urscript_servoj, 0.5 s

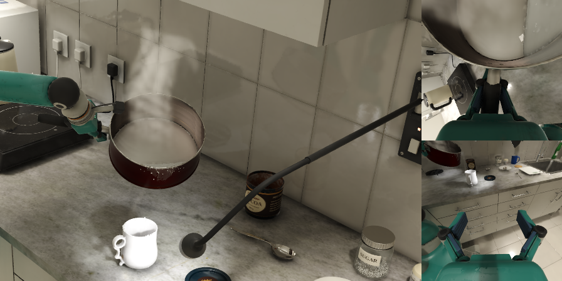R joints 0 -6 128 69 57 63, 394 -57 176, 31 92 -24, 95 -32 2, 96. L joints 27 -27 104 121 -85 15, 148 551 218, -20 63 -75, 62 -51 -60, 4. Torso joints 409. Camera 1387 -473 1029, -58 68 -45, 73 67 8
servoj([-0.0011, -0.1063, 2.2284, 1.2053, 0.9867, 1.0965]) # right
rq_move(0) # right
servoj([0.4683, -0.4696, 1.8170, 2.1161, -1.4792, 0.2649]) # left
rq_move(244) # left
set_torso([0.409])

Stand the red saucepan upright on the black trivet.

servoj([0.0031, -0.1074, 2.2297, 1.2050, 0.9906, 1.0940]) # right
servoj([0.7270, -0.4153, 1.7260, 2.2752, -1.3925, 0.3817]) # left
rq_move(255) # left
